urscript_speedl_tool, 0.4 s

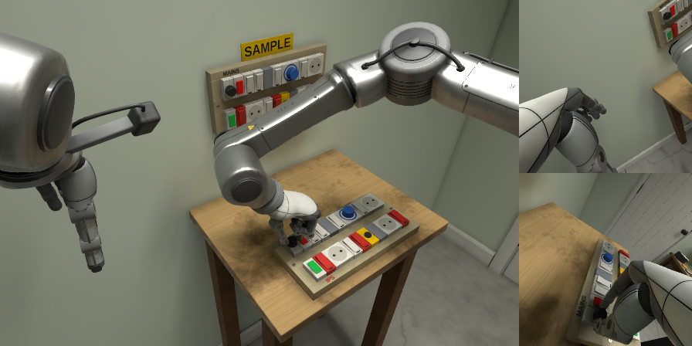R 58 546 503, 0 100 0, 93 0 36, 9, tips 15 32 134, 17 65 136, 7 49 67, -11 47 60. L -209 291 295, 0 100 0, 56 0 -83, 104, tips 9 10 133, 25 -112 135, 6 -113 135, -11 -113 131. Base. Camera 605, -1 60 80, 100 2 0

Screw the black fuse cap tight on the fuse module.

speedl(in_tool([0.004, 0.000, -0.003, 0.02, 0.01, -1.71]), a=5) # right
rq_move(220) # right
set_thumb([-0.002, -0.012, 0.000]) # right
set_index([-0.002, 0.015, 0.000]) # right
set_middle([0.000, -0.001, 0.004]) # right
set_ring([0.000, -0.003, 0.004]) # right
speedl(in_tool([0.000, 0.000, 0.000, 0.00, 0.00, 0.00]), a=5) # left
rq_move(0) # left
set_thumb([0.000, 0.000, 0.000]) # left
set_index([0.000, 0.000, 0.000]) # left
set_middle([0.000, 0.000, 0.000]) # left
set_ring([0.000, 0.000, 0.000]) # left
set_base([0.000, 0.000, 0.000])
